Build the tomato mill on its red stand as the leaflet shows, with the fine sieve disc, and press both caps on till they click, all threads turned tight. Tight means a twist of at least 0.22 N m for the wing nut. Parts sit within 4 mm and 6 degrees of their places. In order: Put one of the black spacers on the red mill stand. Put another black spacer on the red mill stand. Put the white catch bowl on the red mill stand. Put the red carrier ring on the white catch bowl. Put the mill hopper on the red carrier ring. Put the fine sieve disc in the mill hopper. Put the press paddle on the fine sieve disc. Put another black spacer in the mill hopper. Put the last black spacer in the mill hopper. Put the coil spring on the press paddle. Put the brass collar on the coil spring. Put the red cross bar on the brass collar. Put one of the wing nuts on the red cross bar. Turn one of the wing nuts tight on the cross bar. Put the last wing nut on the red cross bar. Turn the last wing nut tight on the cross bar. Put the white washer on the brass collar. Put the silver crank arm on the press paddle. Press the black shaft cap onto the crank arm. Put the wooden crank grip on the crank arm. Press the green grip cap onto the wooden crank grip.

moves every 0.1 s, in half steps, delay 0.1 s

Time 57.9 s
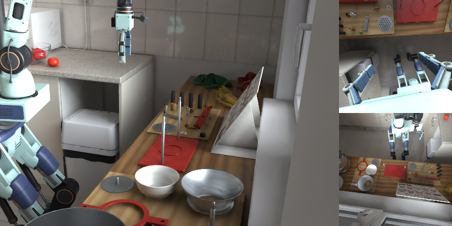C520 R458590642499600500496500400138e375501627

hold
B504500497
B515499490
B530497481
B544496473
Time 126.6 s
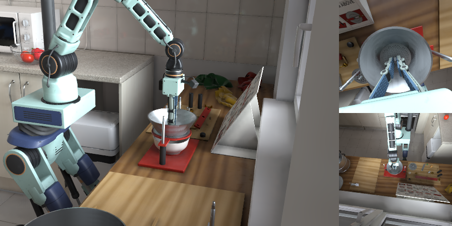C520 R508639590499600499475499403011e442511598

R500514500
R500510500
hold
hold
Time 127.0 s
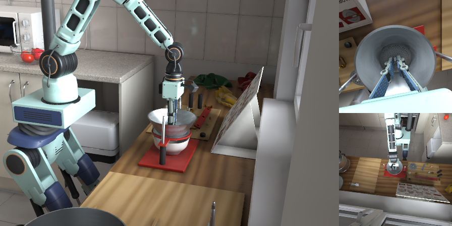C520 R508641590499600499475499403011e444512597

R500500500
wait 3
R500500500500500500521
hold
R500502500
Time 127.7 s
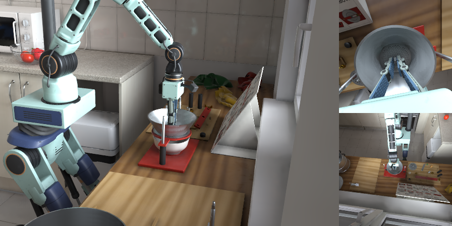C520 R508641590499600499475499403013e444512597

hold
hold
hold
R500490500
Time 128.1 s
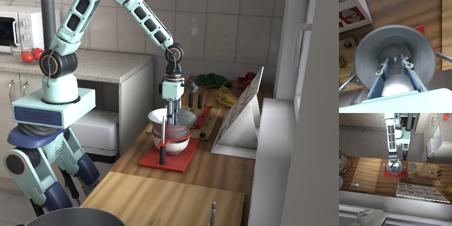C520 R508642590499600499475499403032e444512597

R500468500
R501448496
R502436485500502498500
R504428468499506496500
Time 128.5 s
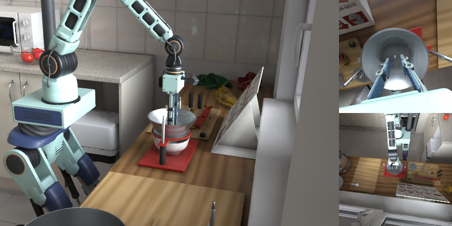C520 R508634589500600499475499403032e440510598

R510414448499510494500
R510410434499512494500
R512410425498512492500
R514428416498514490500
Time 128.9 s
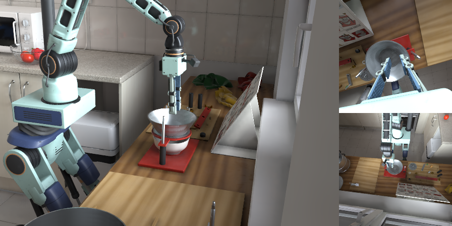C520 R510615577504600498468499405032e432506599

R516466399495516489500
R519502386493518487500
R521522385493520487500
R519526388493520487500
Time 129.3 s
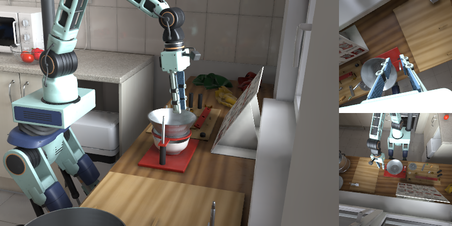C520 R513609554513599493456499410032e431506595

R519528386492520485500
R518528384492520485500
R518528384490520486500
R519528386489518488500
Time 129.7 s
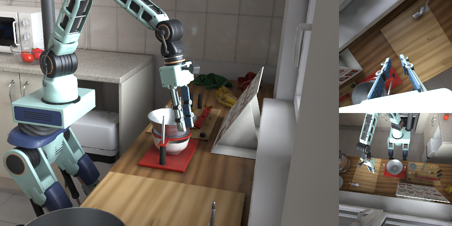C520 R518615529520597486443500418032e436511586

R517528388489518488500
R518528384488520486500
R518528384488520486500
R518528384489520488500
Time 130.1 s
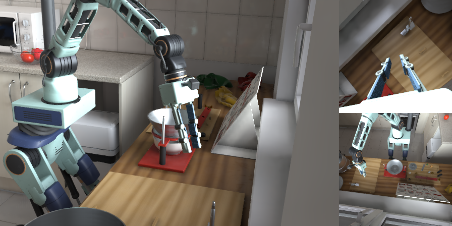C520 R521621504526594476432500427032e442519576

R519528386489520488500
R520526390487518489500
R516524401487516491500
R514522424490514492500
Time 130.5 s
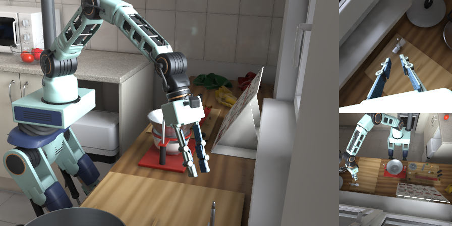C520 R525626480528589465422500437032e449530566

R510522456
R506518482495504497500
R502512493
R501506498
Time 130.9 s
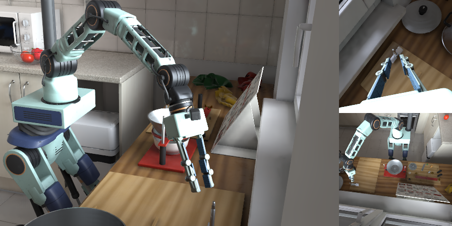C520 R526631471528587460419500442032e452538561

hold
hold
hold
R509516494500500498500
R517530485
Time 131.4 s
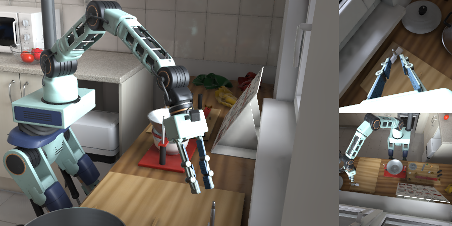C520 R526631471528587459419499442032e453538561

R516536483
R513528484
R509524487
R507526488
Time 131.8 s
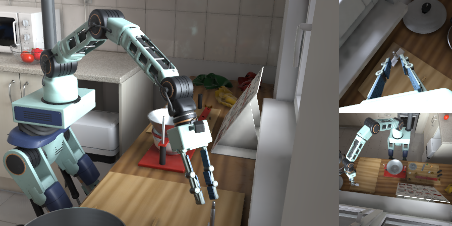C520 R530637468529587459419500442032e455545558

R507526488
R507524488
R506522492
R506516492
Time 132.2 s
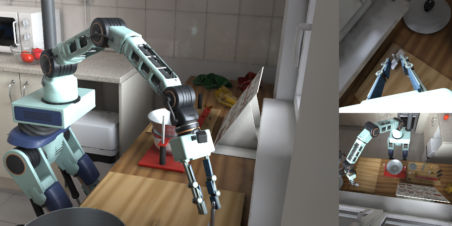C520 R531643465529587459419500442032e457551555

R503510495
R501504498
hold
hold
